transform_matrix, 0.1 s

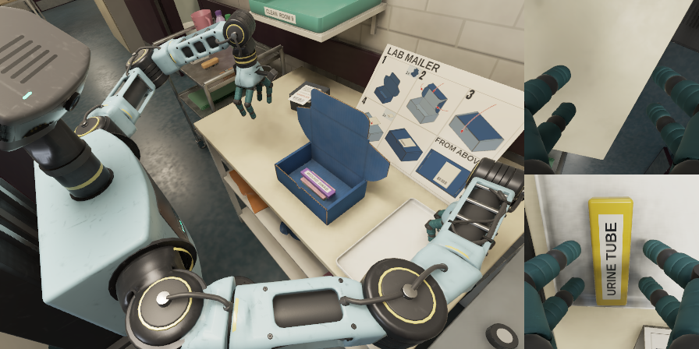R 608 -347 33, 0 0 -100, -7 100 0, 50, tips 19 -33 131, 19 34 131, -19 33 131, -19 -33 131. L 479 227 213, -1 0 -100, -94 -35 1, 66, tips 19 41 131, 19 -41 131, -19 -41 131, -19 41 131. Base. Camera 162 -411 673, 27 63 -73, 81 -56 -17
right matrix: -0.997 -0.074 -0.001 0.608 -0.074 0.997 -0.002 -0.347 0.001 -0.002 -1.000 0.033; gripper: 0.050; thumb: 0.019 -0.033 0.131; index: 0.019 0.034 0.131; middle: -0.019 0.033 0.131; ring: -0.019 -0.033 0.131
left matrix: 0.345 -0.938 -0.007 0.479 -0.939 -0.345 -0.002 0.227 -0.001 0.007 -1.000 0.213; gripper: 0.066; thumb: 0.019 0.041 0.131; index: 0.019 -0.041 0.131; middle: -0.019 -0.041 0.131; ring: -0.019 0.041 0.131
base: 0.000 0.000 0.000

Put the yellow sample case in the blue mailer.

right matrix: -0.997 -0.073 0.002 0.608 -0.073 0.997 -0.003 -0.348 -0.001 -0.003 -1.000 0.020; middle: -0.019 0.034 0.131
left matrix: 0.345 -0.939 -0.007 0.479 -0.939 -0.345 -0.001 0.227 -0.001 0.007 -1.000 0.213
